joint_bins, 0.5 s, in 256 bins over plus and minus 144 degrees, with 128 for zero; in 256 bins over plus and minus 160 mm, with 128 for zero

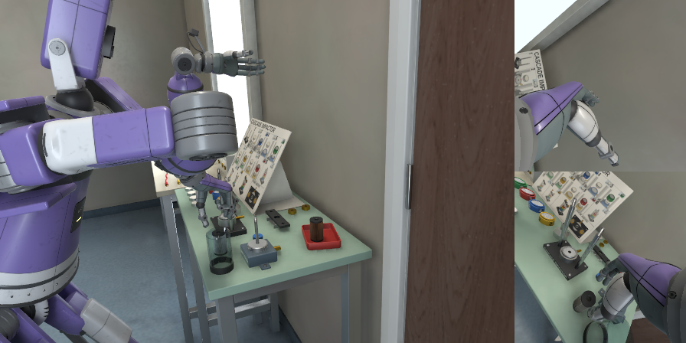R joints 123 11 -110 131 43 -71 94, 341 101 103, 1 0 -100, 78 62 0, 54, tips 15 12 124, 24 81 125, 6 81 125, -10 40 66. L joints 67 48 23 132 34 -97 123, 483 400 498, 94 -33 3, -32 -90 28, 96, tips 15 12 123, 21 -106 124, 4 -106 125, -13 -107 122. Torso joints 423. Base. Camera 442 -757 473, 1 96 -28, 100 -4 -8

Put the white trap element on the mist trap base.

124 127 125 126 123 128 129 143 128 128 128 128 128 128 128 128 128 128 128 128 128 128 128 128 128 128 128 255 128 128 128 128 128 128 128 128 128 128 128 128 128 128 128 128
